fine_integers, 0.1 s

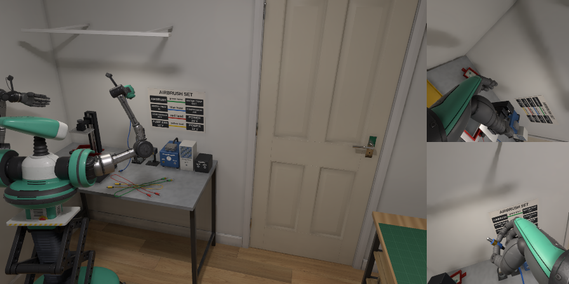R 470 -327 565, 65 50 -57, 70 -69 19, 2, tips 18 34 107, 19 56 109, 6 45 63, -10 43 56, -22 42 51. L 524 151 530, 26 -95 -15, -85 -30 43, 96, tips 15 12 123, 21 -106 124, 4 -106 125, -13 -107 122, -28 -104 102. Base. Camera -1325 -842 1097, 91 -1 -42, -1 -100 0
46973,-32723,56494,-23659,-11329,-13431,161,1816,3353,10687,1850,5561,10863,620,4466,6264,-1014,4303,5607,-2204,4202,5067,52352,15073,52966,16723,-7606,10069,9600,1505,1199,12309,2111,-10567,12423,397,-10620,12530,-1254,-10690,12154,-2813,-10439,10221,0,0,0

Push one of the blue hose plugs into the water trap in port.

47073,-32678,56538,-23665,-11344,-13396,0,1783,3758,10481,1949,4965,10464,617,4470,6259,-1015,4306,5516,-2179,4202,5030,52416,15111,52964,16719,-7603,10072,9600,1501,1195,12310,2112,-10562,12425,396,-10616,12531,-1257,-10692,12153,-2814,-10437,10222,-5,-4,3
